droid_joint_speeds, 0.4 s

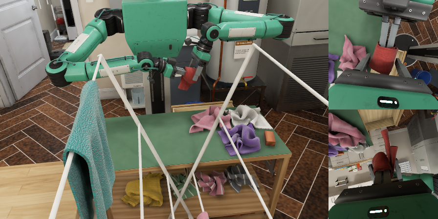R joints 69 31 -85 125 82 -28 173, 384 120 1029, -12 91 -39, -99 -10 8, 3. L joints 83 60 -82 141 -90 72 -2, 380 147 1017, 4 -37 -93, -99 -12 0, 73. Torso joints 650. Base. Camera 1498 -81 1531, -85 7 -53, 10 99 -4

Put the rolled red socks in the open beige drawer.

[0.00, 0.00, 0.00, 0.00, 0.00, 0.00, 0.00, 1.00, 0.00, -0.01, 0.00, -0.01, 0.01, 0.00, -0.01, 0.52, 0.000, 0.000, 0.000, 0.000]
